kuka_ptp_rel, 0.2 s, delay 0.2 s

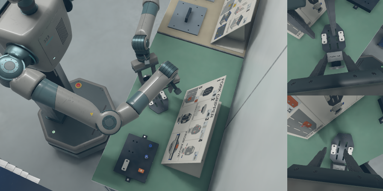R joints 70 7 -75 78 -108 96 111, 622 56 60, -5 5 -100, -68 -73 0, 70. L joints 64 41 -85 125 -128 73 41, 532 98 34, 29 -28 -92, -70 -72 0, 60. Torso joints 764. Base. Camera 770 -591 1415, -16 40 -90, 94 35 -1

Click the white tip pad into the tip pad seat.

R: PTP_REL {A1 -0.31, A2 6.14, A3 0.14, A4 5.85, A5 0.80, A6 0.08, A7 -5.05}
L: PTP_REL {A1 -0.02, A2 0.07, A3 0.01, A4 0.02, A5 0.00, A6 -0.06, A7 -0.04}
L: GRIP(49.7)
